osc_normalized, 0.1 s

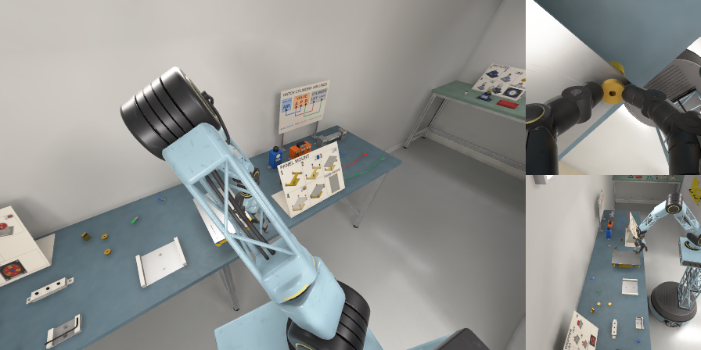R 572 -4 120, 0 1 -100, -68 -74 0, 18, tips 0 -23 176, 30 95 176, 0 19 177, -30 95 176. Base. Camera 17 170 929, 68 -30 -68, -40 -92 0

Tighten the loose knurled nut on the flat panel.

[0.000, 0.000, 0.000, 0.004, -0.003, -0.245, 0.96, 0.000, 0.000, 0.000, 0.000, 0.000, 0.000, 0.000, 0.000, 0.000, 0.000, 0.000, 0.000, 0.000, 0.000, 0.000]
